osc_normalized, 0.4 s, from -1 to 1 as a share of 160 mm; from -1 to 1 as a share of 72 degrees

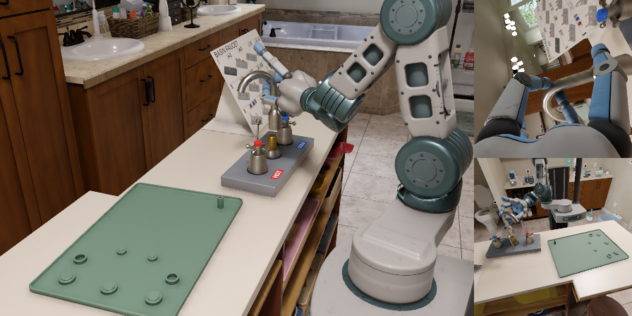R 403 -447 241, 75 -66 -2, 59 68 -43, 14, tips 0 -17 156, 97 0 156, 0 16 156, -109 0 150. Base. Camera 83 696 589, 31 -85 -43, -94 -34 -1

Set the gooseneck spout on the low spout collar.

[-0.004, -0.006, -0.024, -0.009, -0.014, -0.006, 1.00, 0.000, 0.000, 0.000, 0.000, 0.000, 0.000, 0.000, 0.000, 0.000, 0.000, 0.000, 0.000, 0.000, 0.000, 0.000]
